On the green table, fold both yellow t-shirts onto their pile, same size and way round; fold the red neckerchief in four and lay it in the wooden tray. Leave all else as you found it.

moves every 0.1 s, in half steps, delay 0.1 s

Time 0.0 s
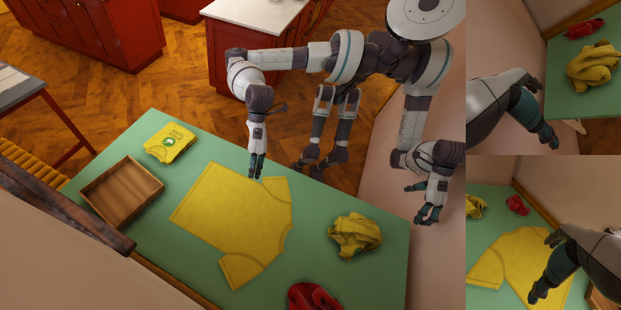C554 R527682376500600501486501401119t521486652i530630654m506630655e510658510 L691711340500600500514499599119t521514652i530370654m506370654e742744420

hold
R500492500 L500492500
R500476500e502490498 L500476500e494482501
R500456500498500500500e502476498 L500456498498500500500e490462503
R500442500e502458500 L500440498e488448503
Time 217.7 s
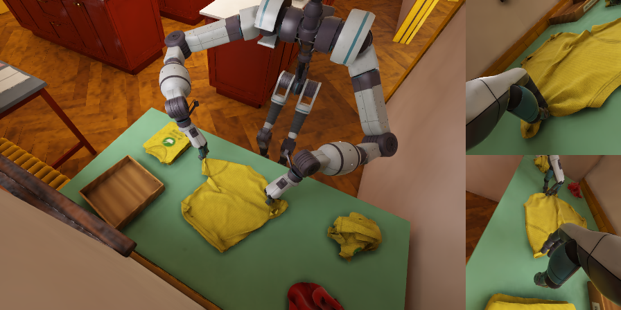C554 R463723419490599513562516423051t521523654i530594654m506594655e433656540 L550736359500600500582500558000t519456654i526437655m506437654e678701411

R545500484492528497500i500496500m500495500
R551500482492532497500i500500501m500499500
R551500484492532497500t501506499i500497500m500499500
R551500484490532497500t500500499i500498500m500499500
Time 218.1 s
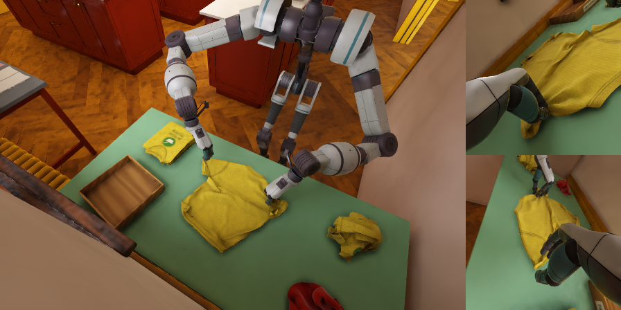C554 R471723416494599510546512412042t521528653i530591655m506590655e433657541 L550736359500600500582500558000t519456654i526437655m506437654e678701411

R549500484490532497500t500499500
R545500484490532495500
R545502484492532495500
R543502486492532497500
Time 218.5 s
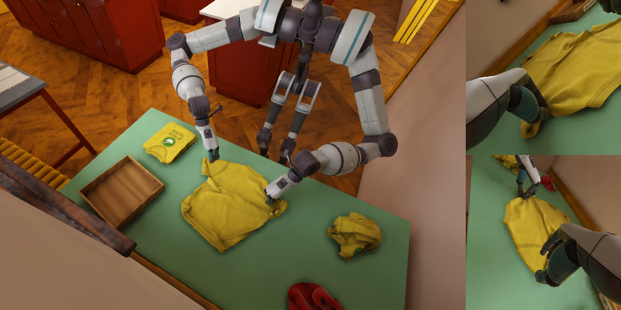C554 R481723412498600504525505403041t521528653i530589655m506589654e434661541 L550736359500600500582500558000t519456654i526437655m506437654e678701411

R545504486492532499500e509524487
R543510486494532499500
R541524486498532500500
R539538487500532500500
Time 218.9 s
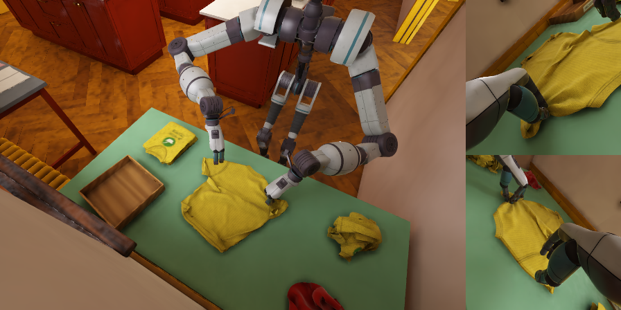C554 R490724410500600500503500400041t521527653i530589655m506588654e437667537 L550736359500600500582500558000t519456654i526437655m506437654e678701411

R537544485500532500500
R531542489500526500500
R521532492500518502500
R510518495500510502500
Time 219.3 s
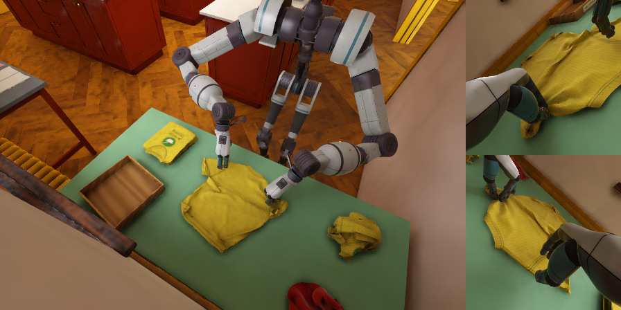C554 R496732407500600500483500401041t521527653i530589655m506588654e441676532 L550736359500600500582500558000t519456654i526437655m506437654e678701411

hold
hold
hold
hold
hold
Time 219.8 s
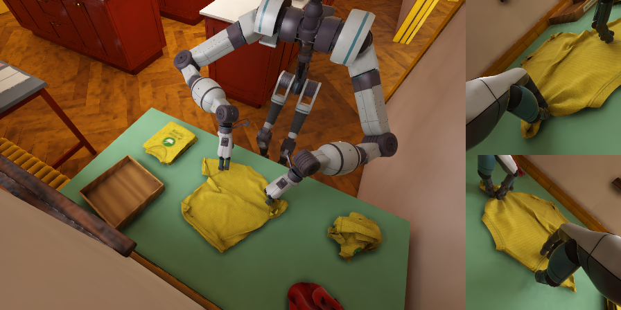C554 R497734407500600500480500402041t521527653i530589655m506588654e442677532 L550736359500600500582500558000t519456654i526437655m506437655e678701411

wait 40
R500502498
R498504496
R497506494
R497506494
R497508494
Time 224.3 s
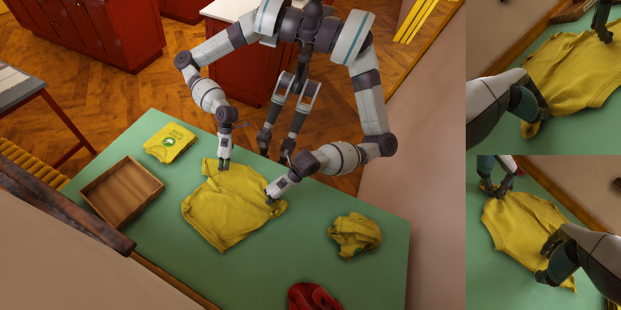C554 R497735406500600500480500402041t521527653i530589655m506588654e442678531 L550736359500600500582500558000t519456654i526437655m506437655e678701411

R498508496
R500508498
R500506500
R500506500
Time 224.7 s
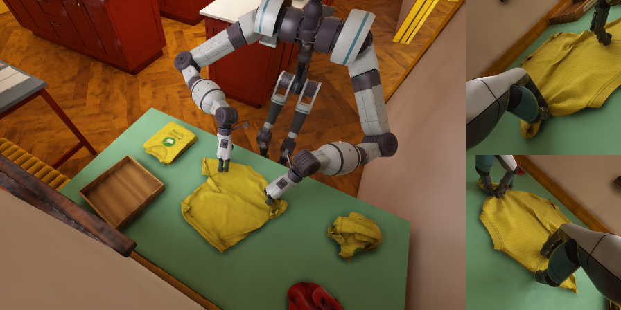C554 R497736406500600500480500402041t521527653i530589655m506588654e443678531 L550736359500600500582500558000t519456654i526437655m506437655e678701411

R500506500
R500508500
R500508500
hold
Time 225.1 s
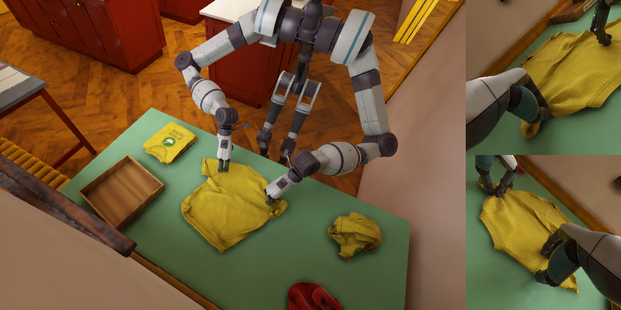C554 R497736406500600500480500402041t521527653i530588654m506588654e443679531 L550736359500600500582500558000t519456654i526437655m506437655e678701411

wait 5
Rt500502500i500499500m500499500
R500508496t500505500i500496500m500495500
R499506494
R497506492t500505500i500496500m500495500
R497506492t500505500i500496500m500495500
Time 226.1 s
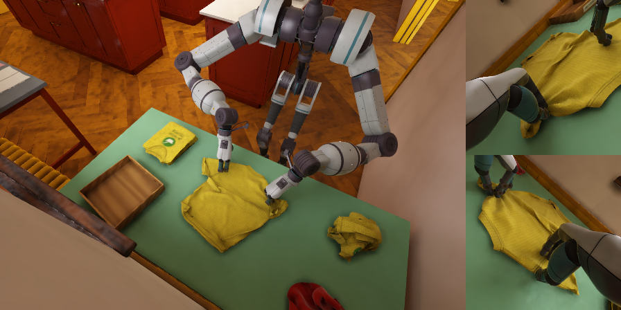C554 R497736405500600500480500402032t521531653i530585654m506583654e443679531 L550736359500600500582500558000t519456654i526437655m506437655e678701411

R497506492t500505500i500496500m500495500
R497506490i500496500m500495500
R497506490t500506499i500496500m500495500
R497506490i500496500m500495500
